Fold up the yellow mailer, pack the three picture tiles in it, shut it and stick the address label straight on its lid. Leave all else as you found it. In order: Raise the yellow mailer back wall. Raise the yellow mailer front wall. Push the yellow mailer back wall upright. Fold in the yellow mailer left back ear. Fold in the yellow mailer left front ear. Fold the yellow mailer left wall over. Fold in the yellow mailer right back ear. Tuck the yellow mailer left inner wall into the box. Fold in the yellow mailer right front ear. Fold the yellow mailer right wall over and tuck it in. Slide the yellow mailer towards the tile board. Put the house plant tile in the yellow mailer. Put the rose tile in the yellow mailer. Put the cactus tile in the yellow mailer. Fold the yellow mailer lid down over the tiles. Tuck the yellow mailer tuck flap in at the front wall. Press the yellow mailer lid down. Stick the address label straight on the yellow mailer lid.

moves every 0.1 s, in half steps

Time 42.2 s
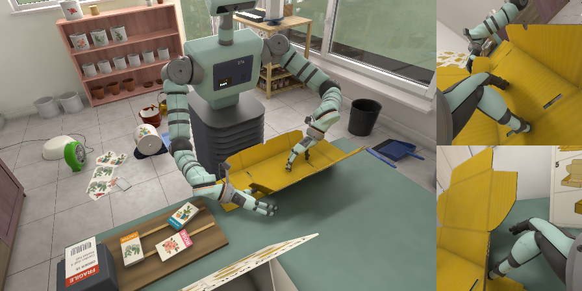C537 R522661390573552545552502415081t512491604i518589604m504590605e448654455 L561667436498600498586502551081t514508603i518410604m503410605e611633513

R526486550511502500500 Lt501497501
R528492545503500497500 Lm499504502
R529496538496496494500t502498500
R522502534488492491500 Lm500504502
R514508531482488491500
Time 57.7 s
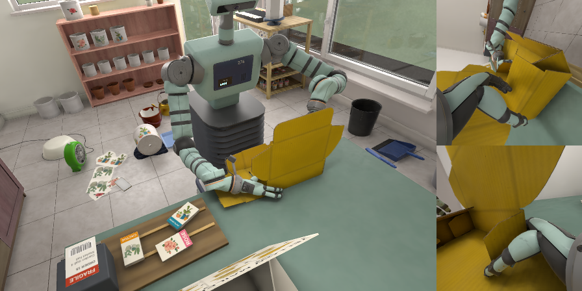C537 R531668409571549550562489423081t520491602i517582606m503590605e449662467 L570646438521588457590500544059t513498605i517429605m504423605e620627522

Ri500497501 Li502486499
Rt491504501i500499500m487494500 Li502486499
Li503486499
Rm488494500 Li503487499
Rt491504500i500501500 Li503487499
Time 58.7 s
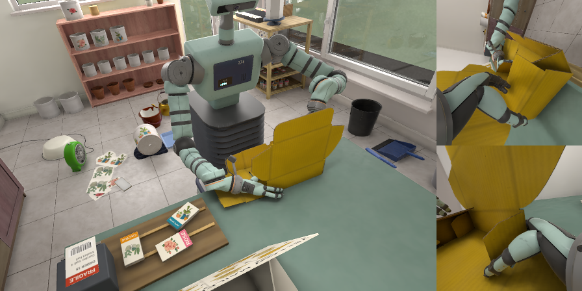C537 R531668409571549550562489422081t519490602i517581606m503590605e449662467 L570646438520588457590501544064t513498605i517419605m504424605e620627523

Li504496499
Ri501500500 Li504497500
Li504498500
Li503499500
Li503500500
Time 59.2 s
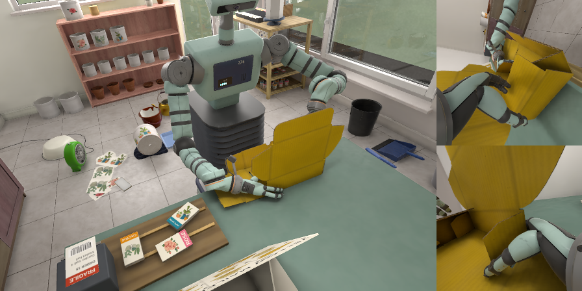C537 R531668409571549550562489422081t520490602i518582606m503590605e449662467 L570646438520588457590501544064t513498605i518419605m504424605e620627523

Li503501500
R495516496 Li503502500
R488504491i499500499 Li503502500
R478492483m488494500 Li503503501
R465484474t496503500i499501499 Li503504501
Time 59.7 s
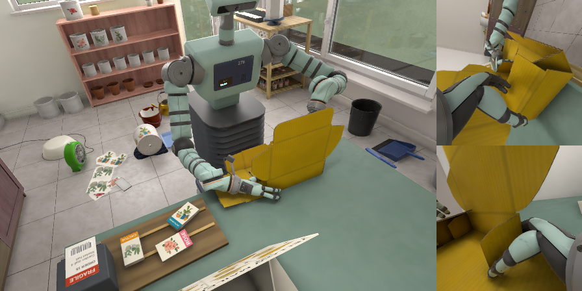C537 R528666407571550550562490422079t512493602i517581605m497587605e448661466 L570646438520588457590501544064t513498605i518420605m504424605e620627522

R454480470t497502500i500504500m493496500 Li502505501
R444476467t499499501i500505500m497498500
R438472466t502496501i501505499m504502500 Li501505501
R435474469501500503500t501496501i500504499m509505500
R430478481500500504500t500498500m510505500
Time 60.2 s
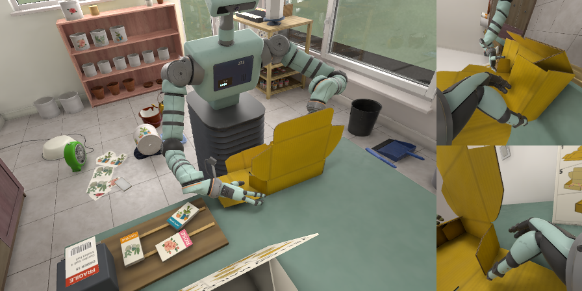C537 R514661399570551550562492422081t513490603i518587605m496587605e438657460 L569646437520588457590501544063t513498605i518422605m504424605e620627523

R423480499500498506500t500499500
R431478519500496513500 Li501505501
R454470538498494523500
R478462549497492531500e452474493 Li501506500
R498454546496492533500e466464477
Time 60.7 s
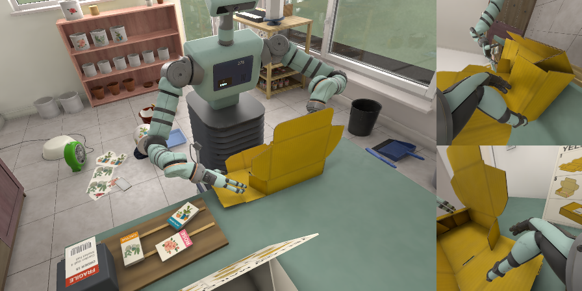C537 R498653405559562551565501424081t513489603i517589604m503590605e422651460 L569646437520588457590501544062t513498605i518423606m504424605e620627523

R511452540498490533500e474452461
R516450538498490533500e483442449
R514456531498492529500e491448454
R507476515 Li501506501
hold
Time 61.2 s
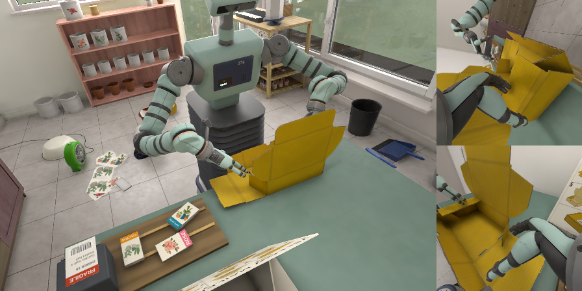C537 R500643414538576553568517428081t513489603i517589604m503590605e417639450 L569646437520588457590501544062t513498605i518423605m504424605e620627523

R502498501500500500500
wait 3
Li501507501
R501498503
R500498504
Li501507500
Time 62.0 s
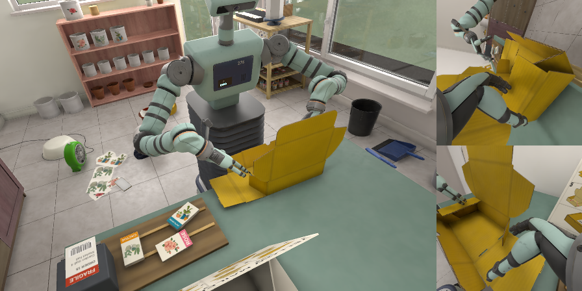C537 R500643414538576553568517428081t513489603i517589604m503590605e417639450 L569646437520588457590501544062t513498605i518423606m504424605e620627523

hold
hold
R516490521498496516500
R530484541497492531500
R536482547496492535500
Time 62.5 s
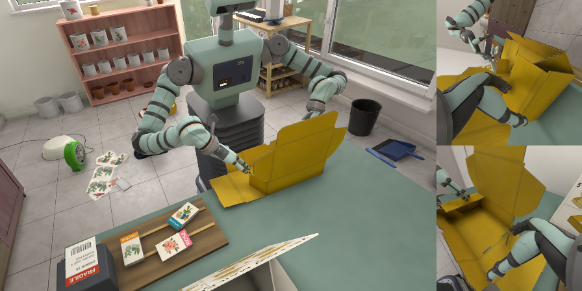C537 R502642417530579553567522429081t513489603i517589604m503590605e418634445 L569646437520588457590501544062t513498605i518424605m504424605e620627523

R535484549494492534500 Li501505501
R539498551490494533500e545460459
R547514552484494531500e557476466
R553524554479494528500e567484469
R556530555475496527500e576486473
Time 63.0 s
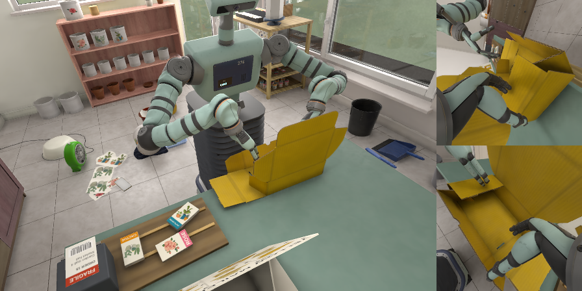C537 R512643430500589545563535430081t513489603i517589604m503590605e431624434 L569646437520588457590501544062t513498605i517424606m504424605e620627523

R558534556476496525500e587488479 L504504501
R555536552476496523500e590490486 L504502501i502505500
R549538540484496515500
R542542526493498506500 Li501503500
R533540514499500502500
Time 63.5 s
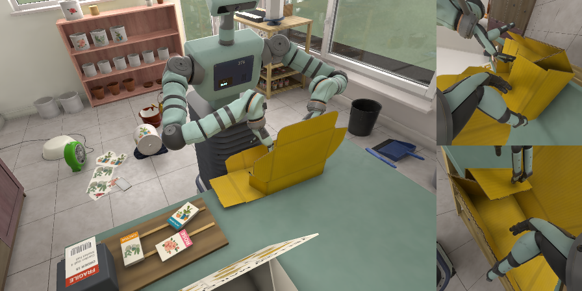C537 R528656443479594526558533426081t513489603i517589604m503590605e452623432 L569646437520588458590500544061t513498605i518426605m504424605e620626522

R526532503502500501500 Li501501500
R520520492505500504500
R516508485509500505500
R514504480514500509500t500503501 Li501499500
R513504481519500513500 Li501497500
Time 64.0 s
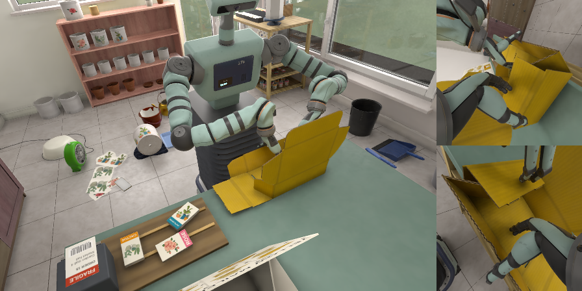C537 R533661440474591533556542428081t512487602i517589604m503590605e459625433 L570646437521588458590500544060t513498605i518428605m504424605e620626522

R512504485522500517500t501504502
R509506488523500519500t502505502e535492502 Li500496500
R504508495517500513500 Li500496500
Rt502505502i501501500m501506500 Li500496500
Rm501507499
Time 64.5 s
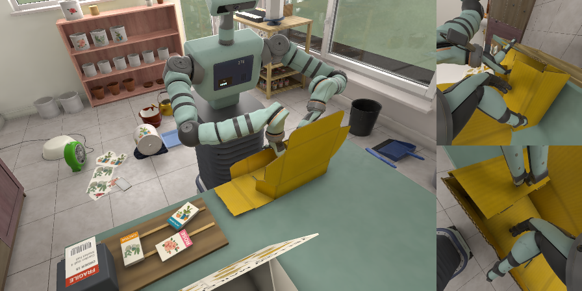C537 R536660438465582545551557435081t513489603i517587605m503585606e465622433 L570646438521588458590500544062t513498605i518425606m504424605e620627523

Ri502503499m501508499 Li500497500
Rm501509499
R497512503505498504500i502504499m501510499 L501498498
R495512502504490506500m501511498 L504498495
R494512500504482506500 L507498492500498500500
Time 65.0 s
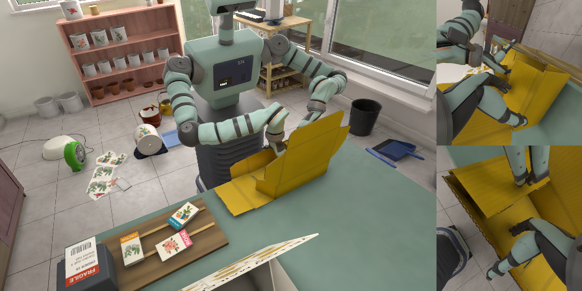C537 R536660438464582544552557436081t514490604i517587605m504585606e465622433 L570646438521588458590500544063t513498605i518422606m504424605e620627522

R494514500505478504500t499502501i502504499m500512498 L509500488500496500500
R494514500507476505500i502505498m500513497 L509500488500496500500
R492514499506476507500m500514497 L508500490501496498500i501501500
R492516499506478507500t498502500m500514497 L508498490
R492516499505486504500t498501500i502505498 L505498493500498500500i501502500
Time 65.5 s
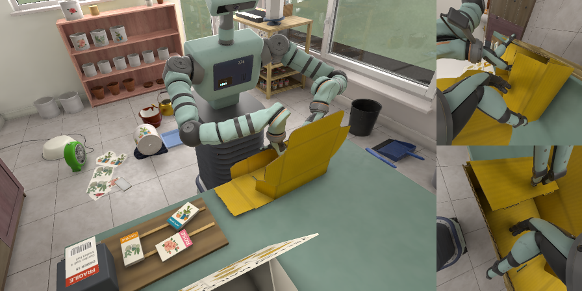C537 R535660437454582536564558449081t514491604i518588604m504587605e466622433 L572646435522588459588500547063t513498605i518422605m504424605e620626521

R493516502505494504500t497500500m500514497 L501500496
Rm500515497 Li500502500
hold
Rm500516497 Li499502500
L501502498
L501506496i499502500
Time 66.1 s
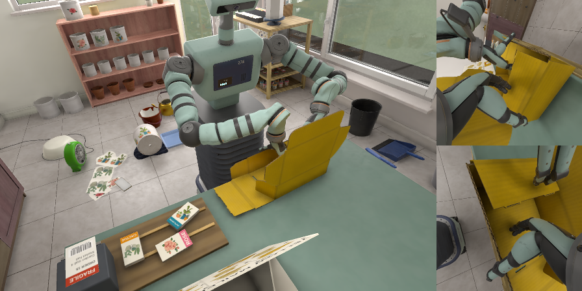C537 R534660436454582535565558450081t513489603i518589604m504587605e466623433 L572647434522588459588500547062t513498605i518423605m504424605e620627521

Ri502504498m500517496 L502516494
Ri502503498 L502524494
Ri502501499m500518496 L502530494
Ri501498501 L503532497i501502500
Ri500495502m499519496 L503530499t500497500i501506500m500505500
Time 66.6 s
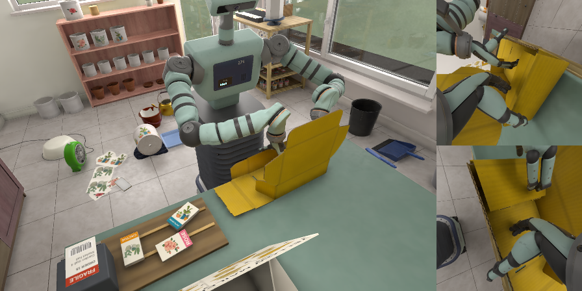C537 R534660436454582535565558450081t512489603i518589603m504587605e466623433 L573654434522588459588500547061t513498605i517425605m504424605e618630523

Ri500493503m499520496 L502528501t500491499
Ri500491503 L502526501i500502501m500505500
Ri500501500m500521495 L504524501t500497500m500505500
Ri499505499m500522495 L504520501i500502500m500501500
Rt500501500i499507498 L504518501t500495500i501507500m500501500
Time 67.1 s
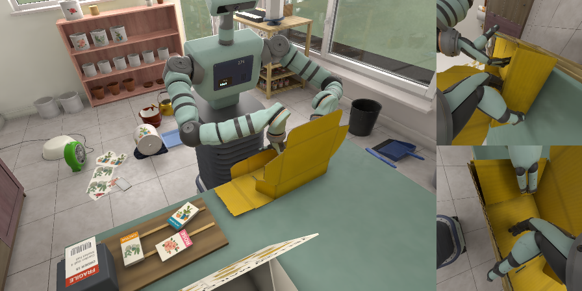C537 R534660436454582535565558451081t512490603i518587605m503587605e466623433 L574660434522588459588500547050t513492605i517427605m504430605e617633525

Rm500523494 L502514501
Lt500494500i501506500m500502500
Lt500495499i500506499m500503499
Rt501499500m500524494 Lt500503500i500502500m500502500
hold
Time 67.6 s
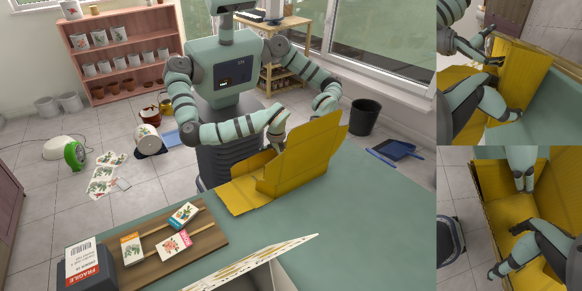C537 R534660436454582534565558451081t512490603i517587605m504587605e466623433 L574662434522588459588500547041t513486604i517432605m504433605e617634525

Lt500501500
L502502501504500501500t500493500i500501500m500506500
Rm500524493 L503506503511498504500t500488500i501500500m500511500e498498493
Rm500525493 L502508505517498506500t500489500
L502508505517500506500t500490500m500498499
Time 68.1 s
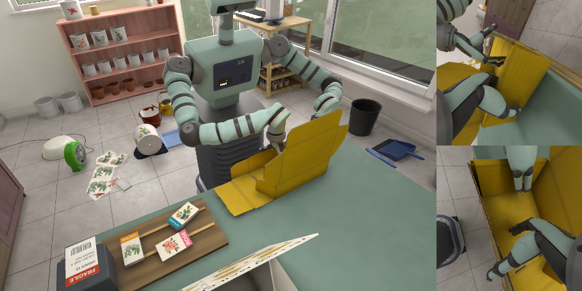C537 R534660436454582534565558451081t513489603i517587605m504587605e466623433 L574663435519592467588499548029t513477604i518431605m503439606e617633524

L504508506517500506500t500497500i500501500m500501499
L505508504519500507500t500496498i499506499m500505498
Rm500526492 L503510503519500507500t501488495i499512498m500510498
L502510505517498506500t502482492i499516497m501513497
L504510506514498503500t503481492i500515497m501513497
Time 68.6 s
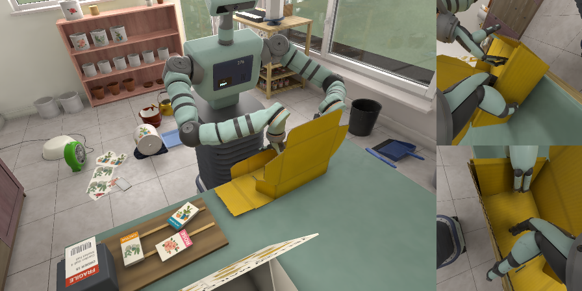C537 R534660436454582534565558451081t513489603i517587605m504588605e466623433 L574665437513597481588498548021t512470602i517436605m503437605e617630521

Rm499526492 Lt503480491i500516497m501514497
hold
Lt504479491i500515497m501514497
Rm499527491 Lt504480491i500513497
Lt504480491i500511497m501511497
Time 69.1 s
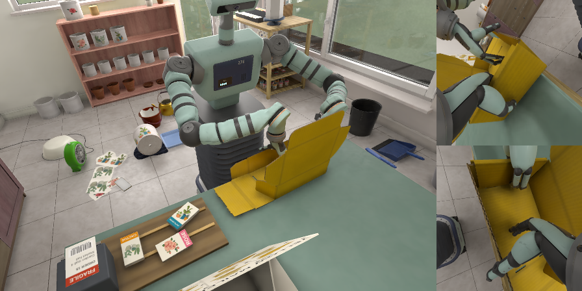C537 R534660437454582534565558450081t513489603i517587605m503587605e466623433 L576665437513598483587496549004t512464601i517448603m503447604e617630520

Lt505480491i500509497m501509498
Li500509497m500509497
Lt505480490i500510497m500510497
hold
Rm500528490
hold
Rm501528490 L497502497494502500500t505485493i500506498m501508497
L499500491482502496500t505489496i500503499m501507498
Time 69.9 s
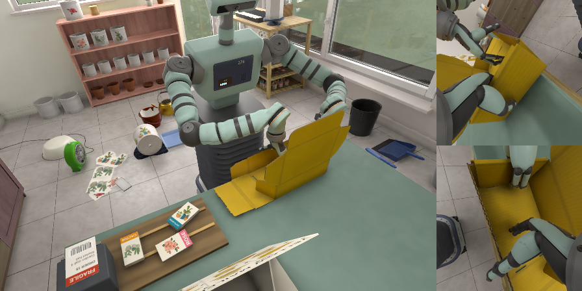C537 R534660437454582534565558451081t513489603i517587605m503588605e466623433 L576665437513597481588497548004t512465602i518448604m503448605e617630521

L501498485475502493500t504492497i500501500m500505498
L504496484473502492500t502494498i500499500
L504494482473502492500t502483492i499505498m500508496
R495518502 L504492482471502491500t502478489i499509497m500510496
Rm502525492 L502494488479502494500t501477488i500510496m501511495
